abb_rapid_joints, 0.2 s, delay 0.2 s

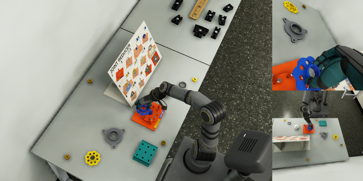R joints 66 11 38 120 42 38 -89, 437 -114 103, 0 -1 -100, 89 46 0, 29, tips 13 18 105, 18 60 106, 3 60 105. Torso joints 534. Base. Camera 178 617 1598, 20 -47 -86, -89 -46 4
MoveAbsJ [66.4,10.7,37.6,120.1,41.7,37.7,-88.8], vmax, fine, tool0;
g_MoveTo 29.1;
Set_thumb [13.5,18.1,104.9];
Set_index [18.1,59.8,105.6];
Set_middle [2.9,59.7,104.9];
Set_torso [534.3];
Set_base [0.0,0.0,0.0];

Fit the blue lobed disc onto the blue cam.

MoveAbsJ [72.2,12.4,35.3,122.8,43.6,41.6,-101.5], vmax, fine, tool0;
g_MoveTo 14.2;
Set_thumb [14.4,27.0,103.5];
Set_index [17.4,53.1,104.0];
Set_middle [3.1,58.4,104.5];
Set_base [0.1,0.0,0.0];
